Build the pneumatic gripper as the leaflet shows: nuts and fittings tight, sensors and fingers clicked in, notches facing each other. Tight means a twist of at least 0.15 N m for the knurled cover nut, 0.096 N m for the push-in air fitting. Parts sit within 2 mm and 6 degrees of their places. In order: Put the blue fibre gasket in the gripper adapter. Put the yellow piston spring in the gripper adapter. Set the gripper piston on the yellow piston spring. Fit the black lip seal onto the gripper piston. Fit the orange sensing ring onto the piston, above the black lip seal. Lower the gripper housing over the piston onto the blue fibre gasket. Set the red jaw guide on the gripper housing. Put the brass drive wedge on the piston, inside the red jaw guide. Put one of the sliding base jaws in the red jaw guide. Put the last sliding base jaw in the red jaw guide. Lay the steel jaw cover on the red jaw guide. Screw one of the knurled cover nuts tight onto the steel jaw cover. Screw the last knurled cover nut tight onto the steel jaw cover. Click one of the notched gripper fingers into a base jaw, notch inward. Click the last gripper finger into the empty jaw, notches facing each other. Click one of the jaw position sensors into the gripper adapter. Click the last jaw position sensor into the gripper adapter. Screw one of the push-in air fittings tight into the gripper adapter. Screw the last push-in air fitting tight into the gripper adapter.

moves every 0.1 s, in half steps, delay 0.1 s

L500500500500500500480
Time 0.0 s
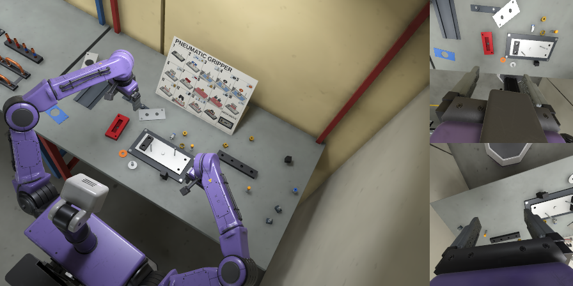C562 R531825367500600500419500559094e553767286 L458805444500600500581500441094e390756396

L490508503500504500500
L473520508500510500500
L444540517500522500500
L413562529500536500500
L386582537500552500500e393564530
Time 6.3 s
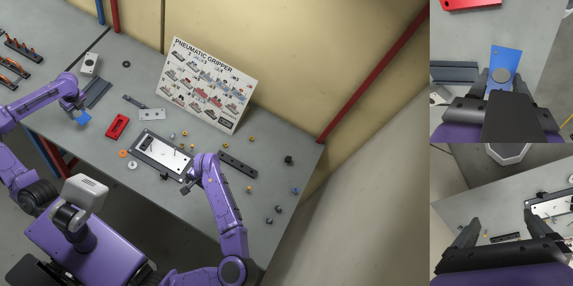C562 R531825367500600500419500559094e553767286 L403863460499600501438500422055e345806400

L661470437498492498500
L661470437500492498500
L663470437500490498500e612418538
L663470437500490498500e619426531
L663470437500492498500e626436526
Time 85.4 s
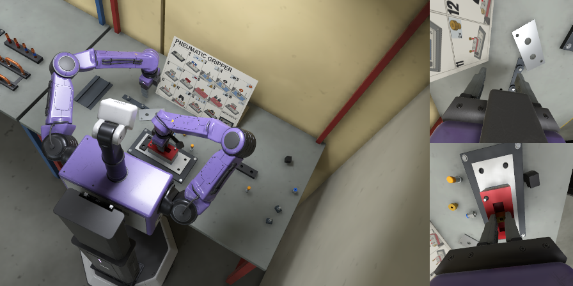C562 R494861426499600500451500413019e556765386 L475865499500600500450500413065e403786464

hold
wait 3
R500488500
R500468500
R508446499500496500500
R526430497500490500500
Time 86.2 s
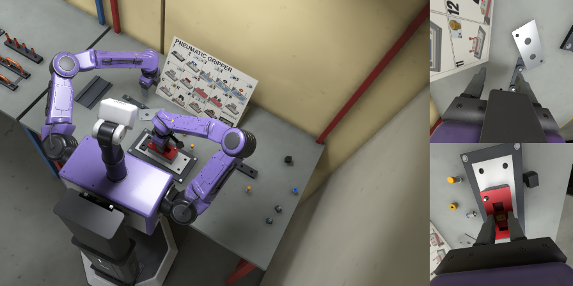C562 R494860425499600500451500413029e556764385 L475865499500600500450500413065e403786464

R552434493500482500500
R581456490500476500500
R613484486500470498500
R639504482500464498500
R656516474500458498500
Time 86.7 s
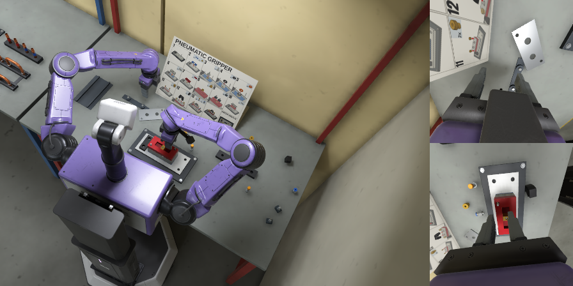C562 R504850424499600501460500408029e564763374 L475865499500600500450500413065e403786464

R663520465500452498500
R666522457500448498500
R665524449498446498500e558560368
R664524443498444498500e555584362
R661524433498442496500e553626360
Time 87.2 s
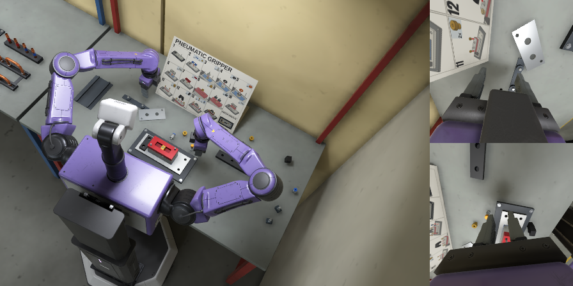C562 R535853419499600501489501401029e579773351 L475865499500600500450500413065e403786464

R654524426499442496500e548680355
R645526421499442496500e531730363
R634528416500442498500e499750383
R629528409498442498500e468726395
R628528395496444499500e443672400
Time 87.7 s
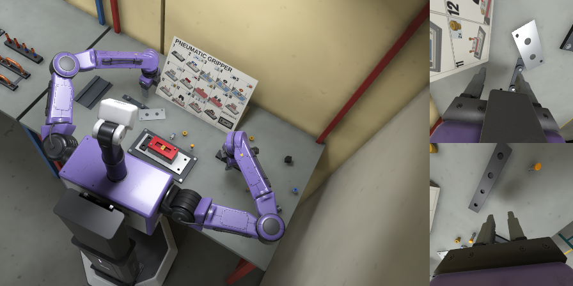C562 R564857406499600502528502404029e587807324 L475865499500600500450500414065e403786464

R630528381496448497500
R627526371496450497500
R622526363496450497500
R617524360496452497500
R607522359498454496500
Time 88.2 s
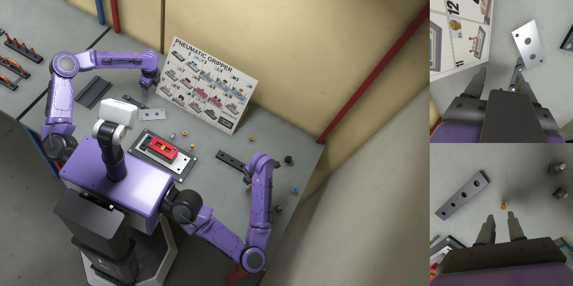C562 R587862385498600502560503420029e575832305 L475865499500600500450500413065e403786464

R598520365498460496500
R583518376498466496500
R567516395498474496500
R552512421498482496500
R535508445498488498500
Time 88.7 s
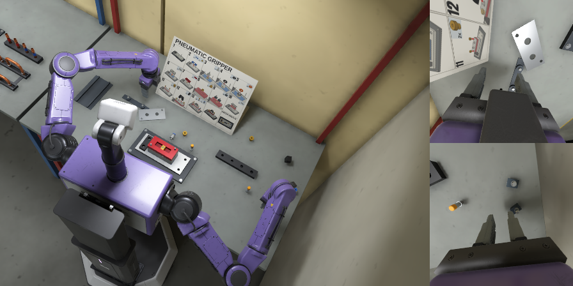C562 R605866361499600501578502438029e563833292 L475865499500600500450500413065e403786464

R522504469
R510502485
hold
hold
hold
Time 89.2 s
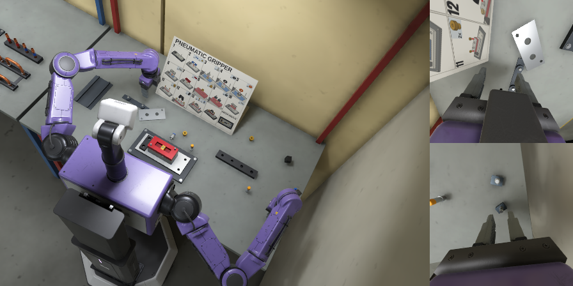C562 R610867354499600500581501442029e560832290 L475865499500600500450500413065e403786464

R500502500500518498500
R500506502500538498500
R500508502500568498500
R502512502500590500500
R502516502500598500500
R502522502498592500500
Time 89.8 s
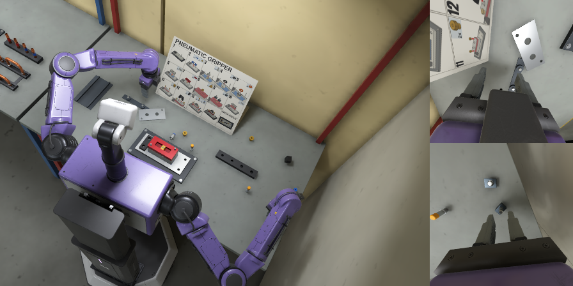C562 R610868355500600500562500422029e560834290 L475865499500600500450500413065e403786464

R500536502498564500500
R500546502
R500548500500516500500
R500538500
R500524500
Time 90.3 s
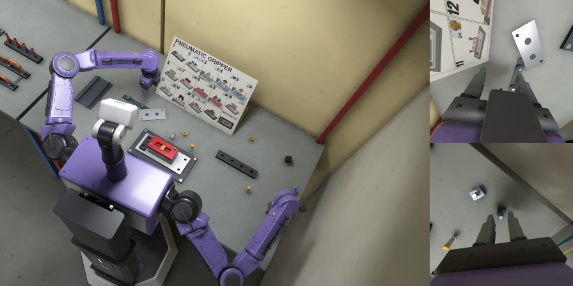C562 R610875355500600499526499403029e559840292 L475865499500600500450500413065e403786464

hold
hold
R498502500500500500471
hold
hold
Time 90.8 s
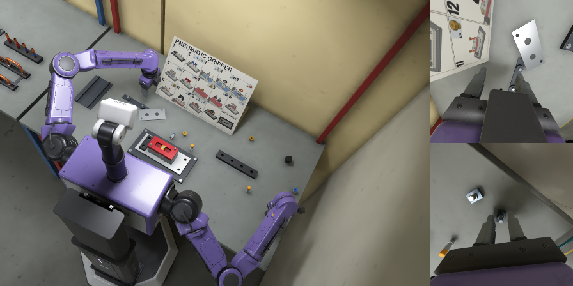C562 R610878355500600500525500403024e558842292 L475865499500600500450500413065e403786464

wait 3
R500496500
R500486500
R500470500
R500450500
R500436500
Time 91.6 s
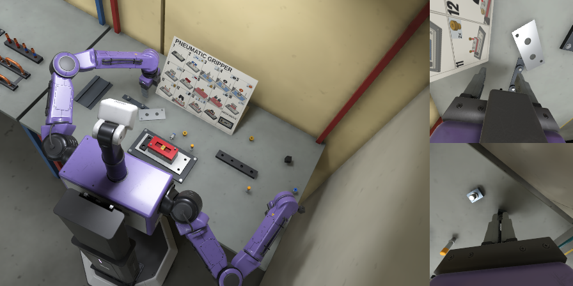C562 R610876355500600500525500403008e558841292 L475865499500600500450500413065e403786464

R500432500
R500440500
R498460500
hold
hold
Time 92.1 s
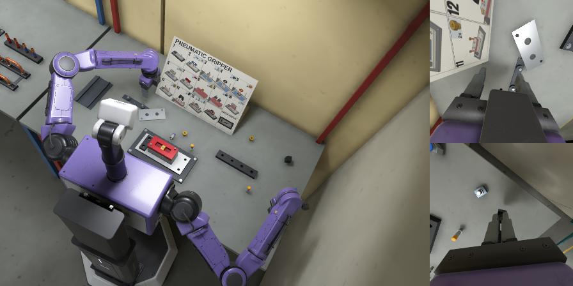C562 R610865355500600500525500403008e561836292 L475865499500600500450500413065e403786464

R500496500
hold
hold
R486496518
R471490538500502500500e514506514
R445484572500504500500
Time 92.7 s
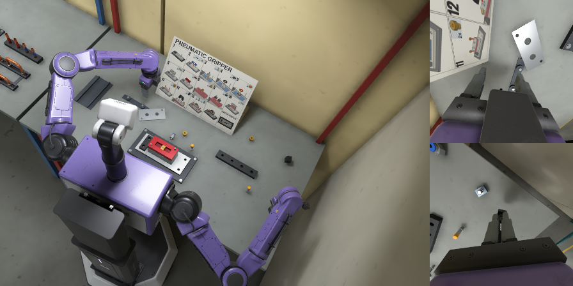C562 R610864355500600500525500403008e561835292 L475865499500600500450500413065e403786464

R422478599500508500500
R404472619500510500500
R393470629502512500500
R386470632502512500500e572478577
R380472630502512502500e578462587
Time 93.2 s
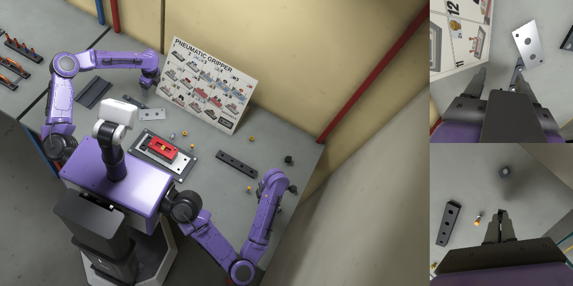C562 R596860373501600499520499402008e569835300 L475865499500600500450500413065e403786464

R375472627502514502500e580428591
R373472623502516500500e579392595
R370472617502516500500
R365474614502518502500e551314616
R358474607502518504500e528308627
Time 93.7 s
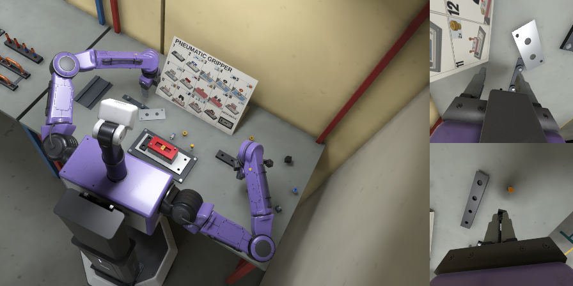C562 R573855397502600499512499401008e585820317 L475865499500600500450500413065e403786464

R350476602503518506500e504320643
R341476595503518506500
R336476586503516506500
R330476574502516504500
R326480559502514504500
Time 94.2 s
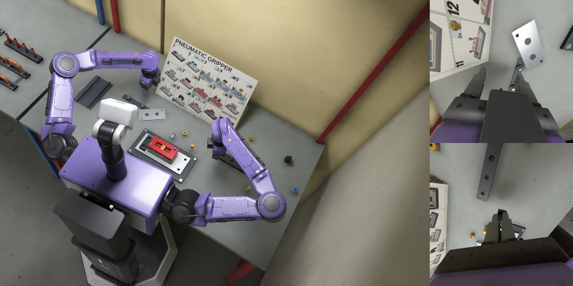C562 R546850416502600499500499400008e586786344 L475865499500600500450500413065e403786464

R322490541502512504500
R325502522502512504500
R340514506501510504500
R360522494501508504500
R392522490
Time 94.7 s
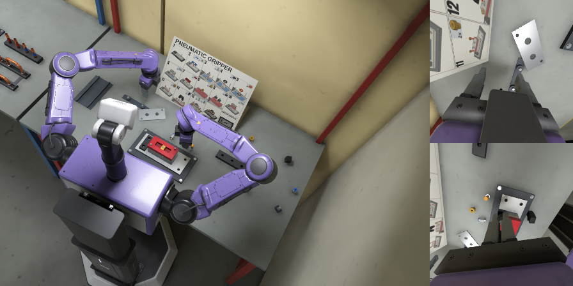C562 R515849424502600500492500400008e575774371 L475865499500600500450500413065e403786464

R422518490
R453510494501502504500
hold
hold
hold
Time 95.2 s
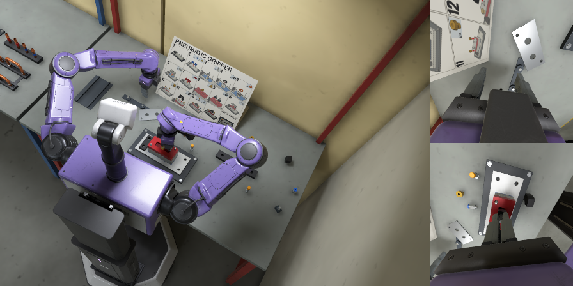C562 R500852422501600500489500401008e569773381 L475865499500600500450500413065e403786464

hold
R498500500
R496502501498500502500
R494506501497500504500
R496510502495500505500
R498512502493500505500
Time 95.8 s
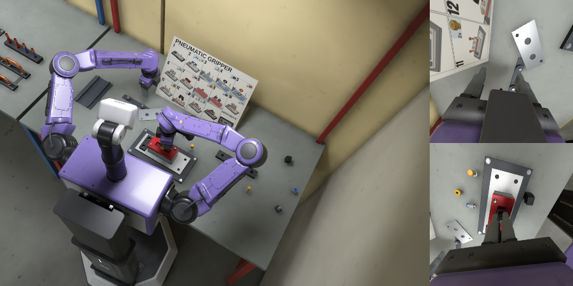C562 R499852423499600499489499401008e569774382 L475865499500600500450500413065e403786464

R500512502493500505500
R500510500491500505500
R500510500493500505500
R500510502492500503500
R500512502494500503500
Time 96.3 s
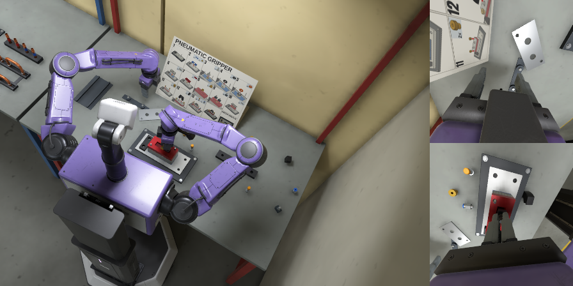C562 R499855423496600494489493401008e569776383 L475865499500600500450500413065e403786464

R500512502
R500508502
R502506504502500500500
R502504502509500495500
R500504498517500490500
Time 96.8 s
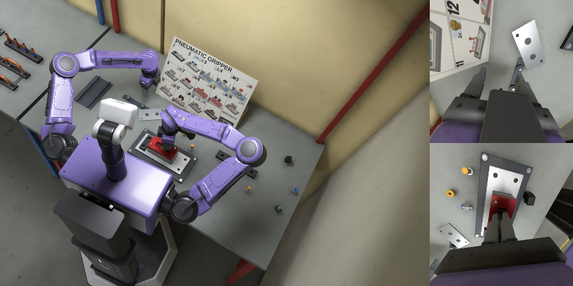C562 R499856424495600492489491401008e569777385 L475865499500600500450500413065e403786464

R499504496517500490500
R499506496
R500510498
R502512498
R502514498
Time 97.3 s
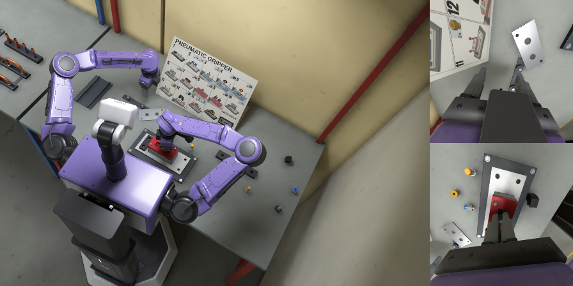C562 R499858423500600500489500401008e568776384 L475865499500600500450500413065e403786464

R500514498
R500512498
hold
hold
hold
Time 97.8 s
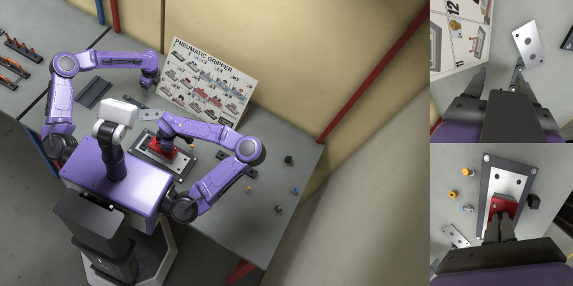C562 R499860423500600500489500401008e568777385 L475865499500600500450500413065e403786464

R500500500500500500510
hold
hold
R500500500
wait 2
R500494500
R500474500
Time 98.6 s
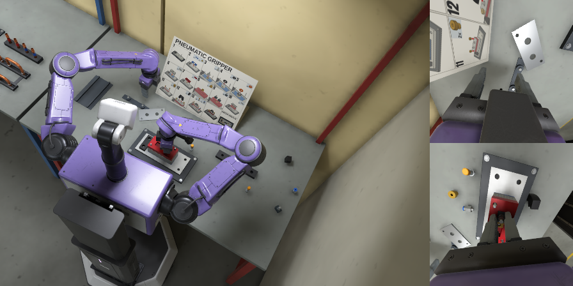C562 R499860423500600500489500401018e568777385 L475865499500600500450500413065e403786464

R506452499500500500509
R524434501500498500500
R550434500500496500500
R585454501500494500500
R615482497500492500500
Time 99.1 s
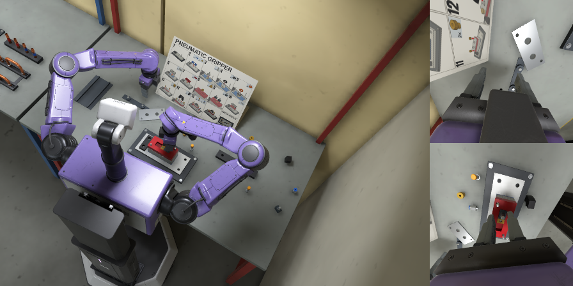C562 R503851423500600500490500400027e570774380 L475865499500600500450500413065e403786464

R642504490500490500500
R658518478500488500500
R667524467500486498500
R669526452500486498500
R670526442500486498500
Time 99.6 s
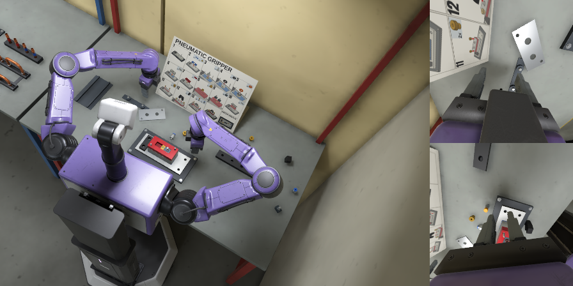C562 R531851420499600500497500400027e582780359 L475865499500600500450500413065e403786464

R667526434500486498500
R664528427500484498500
R659530421498482498500
R655530416498482498500
R650530410498484498500e464670396
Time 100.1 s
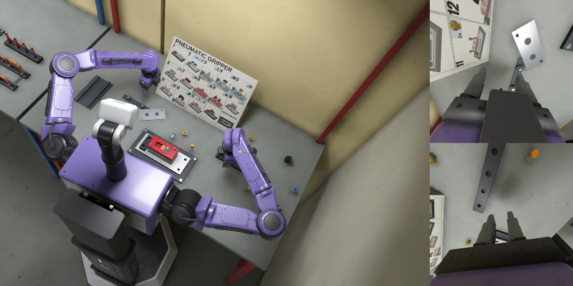C562 R562856408499600501507501400027e588800329 L475865499500600500450500414065e403786464

R649532406498486498500e452642407
R651532400496486497500
R652530396496488497500
R650528392496488497500
R648526392498488496500
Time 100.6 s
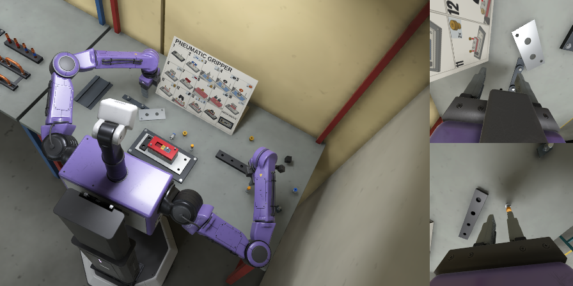C562 R590861391499600501517502402027e580827311 L475865499500600500450500413065e403786464

R642526395498488496500
R629522403498490496500
R608520418
R585514437498496498500
R559510456
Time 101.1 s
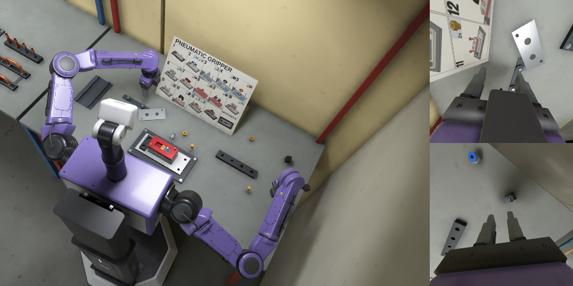C562 R615866373499600501524501403027e574830303 L475865499500600500450500413065e403786464

R535506473498498498500
hold
hold
hold
hold
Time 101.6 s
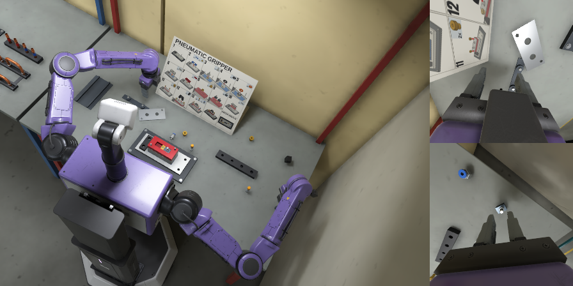C562 R621867369500600500525500403027e573830302 L475865499500600500450500413065e403786464

R502516500
R502534500
R502550498
R500556498
R500548498
R500536500
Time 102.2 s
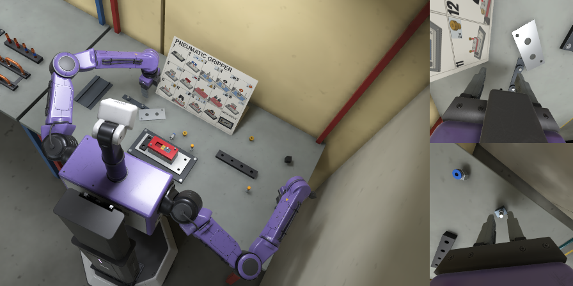C562 R621873368500600500525500403027e572831302 L475865499500600500450500413065e403786464

R500522500
hold
hold
R500500500500500500472
R500500500
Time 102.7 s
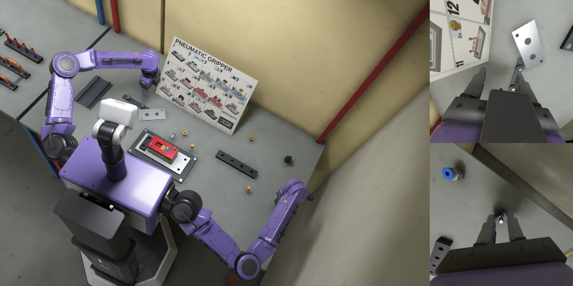C562 R621878368500600500525500403027e572833301 L475865499500600500450500413065e403786464

hold
hold
R500498500
R500486500
R500470500
R500450500
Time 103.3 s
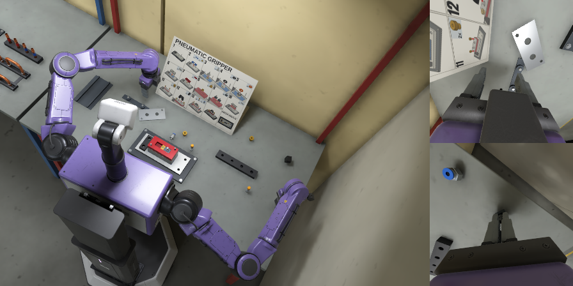C562 R621877368500600500525500403008e572833301 L475865499500600500450500413065e403786464

R498436500
R498432500
R498440500
R500460500500500500500
R500478500
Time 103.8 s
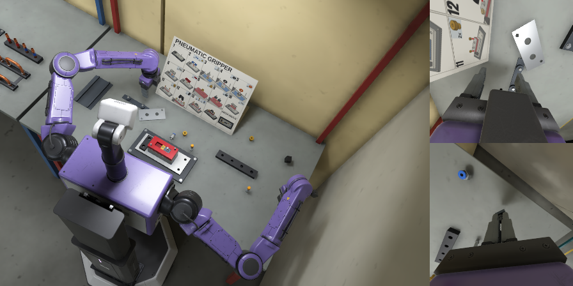C562 R621866368500600500525500403008e573829302 L475865499500600500450500413065e403786464

hold
hold
hold
R484494514500490500500
R465490529500480500500
R436482555500458500500
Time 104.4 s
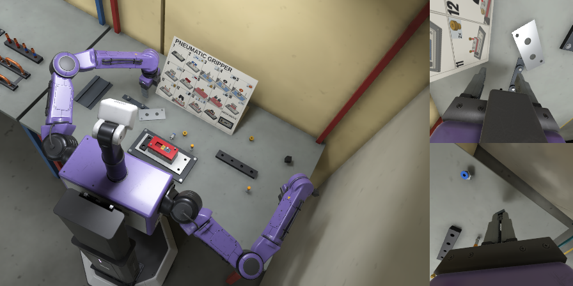C562 R621864369500600500525500403008e574828302 L475865499500600500450500413065e403786464

R409476576500438500500
R387472593500416500500
R370470601500400500500
R360470603500388500500
R355470599500378502500
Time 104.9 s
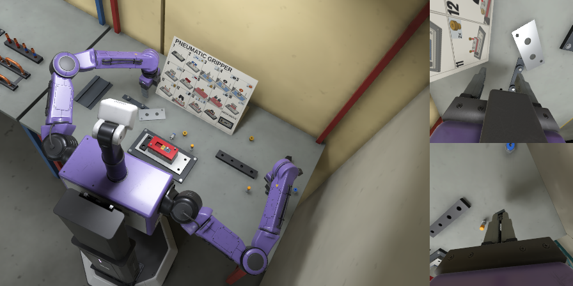C562 R605860382501600500562499421008e577825306 L475865499500600500450500413065e403786464

R353472595500372502500
R352474590500368502500
R353476583500366502500
R353476577500366502500
R354476573500366502500
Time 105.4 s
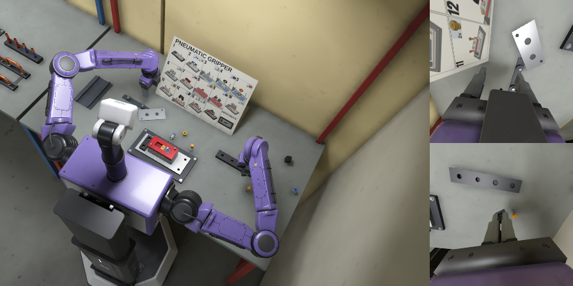C562 R577855400501600499600499492008e586814319 L475865499500600500450500413065e403786464

R354476569500366502500
R351478565500366502500
R348478560501366504500
R344478554501366504500
R339476553501366504500
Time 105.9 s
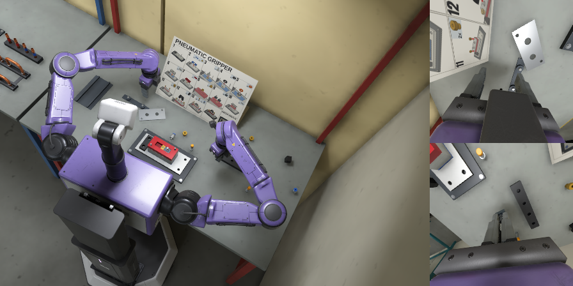C562 R550851414502600499570499571008e589797340 L475865499500600500450500413065e403786464

R335476549500366502500
R328478546500368502500e447440650
R326480540501374504500
R327484534501382504500
R340486529501398504500
